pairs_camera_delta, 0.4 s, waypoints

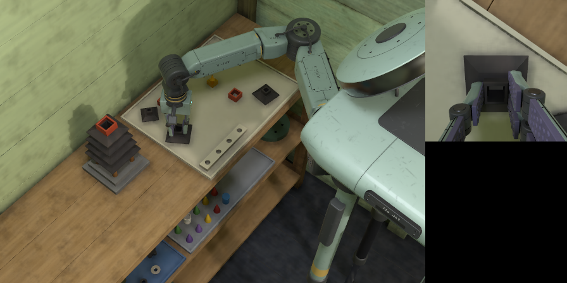R -101 -42 1822, 0 59 81, -99 -9 7, 25. Base. Camera 2247, -1 -58 -81

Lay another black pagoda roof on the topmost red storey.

position x=+0 y=-5 z=-8 grip=-10 | base forward=+0 left=+0 turn_left=+0.0
